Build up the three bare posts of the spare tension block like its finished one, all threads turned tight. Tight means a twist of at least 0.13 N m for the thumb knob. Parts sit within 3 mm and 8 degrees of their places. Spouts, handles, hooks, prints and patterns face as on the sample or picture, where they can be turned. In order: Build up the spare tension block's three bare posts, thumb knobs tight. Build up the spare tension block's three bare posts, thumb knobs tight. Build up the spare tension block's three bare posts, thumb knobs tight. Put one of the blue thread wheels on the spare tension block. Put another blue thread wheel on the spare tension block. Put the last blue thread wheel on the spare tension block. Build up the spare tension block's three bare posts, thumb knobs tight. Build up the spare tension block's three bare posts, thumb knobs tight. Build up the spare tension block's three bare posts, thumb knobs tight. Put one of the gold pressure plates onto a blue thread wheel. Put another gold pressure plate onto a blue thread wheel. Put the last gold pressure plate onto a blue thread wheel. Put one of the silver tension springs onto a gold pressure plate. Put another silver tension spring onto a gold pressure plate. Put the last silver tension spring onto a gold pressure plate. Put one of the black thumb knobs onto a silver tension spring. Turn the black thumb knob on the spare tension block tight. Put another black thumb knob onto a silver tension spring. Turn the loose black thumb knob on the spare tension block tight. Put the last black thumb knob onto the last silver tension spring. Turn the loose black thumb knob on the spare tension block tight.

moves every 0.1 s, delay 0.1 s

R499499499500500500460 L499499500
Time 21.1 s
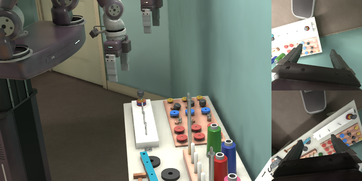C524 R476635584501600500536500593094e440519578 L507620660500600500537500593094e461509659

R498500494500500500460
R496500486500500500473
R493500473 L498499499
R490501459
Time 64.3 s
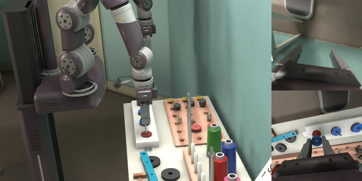C524 R496678579500600500494500600036e466559591 L502669734500600500493500600094e461558714

R499505499
R499508500
R499517500
R499523500
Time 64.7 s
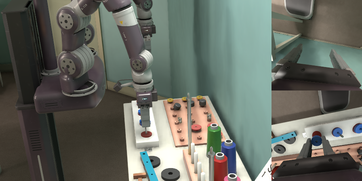C524 R496680579500600500494500600036e468560590 L502669734500600500493500600094e461558714

R500522500e520513490 Le500501500
R499516500500500500511
R499508500
hold
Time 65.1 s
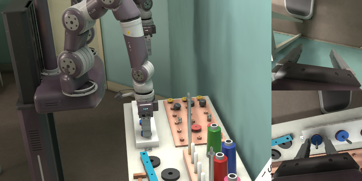C524 R496690579500600500494500600047e476566587 L502669734500600500493500600094e461558714

hold
hold
hold
R500491500
R504484501
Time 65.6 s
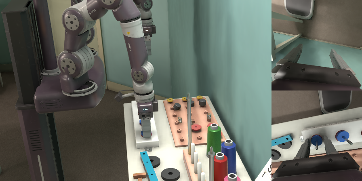C524 R496690579500600500494500600047e477566587 L502669734500600500493500600094e461558714

R520483504
R537487507
R546492509
R549497510
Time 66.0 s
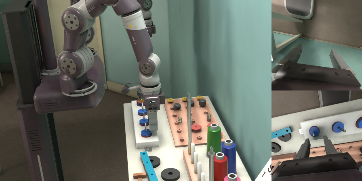C524 R504684581500600500494500600047e476564590 L501669734500600500493500600094e461558714

R549501510
R548504509
R548506509
R545508509
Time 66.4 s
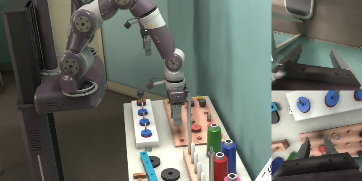C524 R523684585499600499494500600047e487570594 L502669734500600500493500600094e461558714

R534510507
R521510504
R509506501
hold
